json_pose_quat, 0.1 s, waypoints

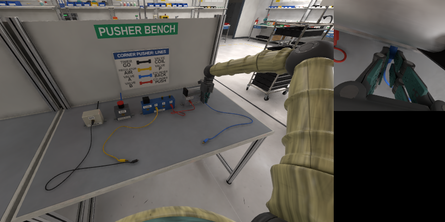R 854 -512 877, 1 0 -100, 7 -100 0, 12. Base. Camera 132 -23 1426, 75 -20 -63, -25 -97 0
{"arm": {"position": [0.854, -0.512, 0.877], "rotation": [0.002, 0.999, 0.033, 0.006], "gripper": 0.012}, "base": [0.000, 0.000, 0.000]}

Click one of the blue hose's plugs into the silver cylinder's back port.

{"arm": {"position": [0.864, -0.511, 0.877], "rotation": [0.003, 0.999, 0.033, 0.009], "gripper": 0.000}}
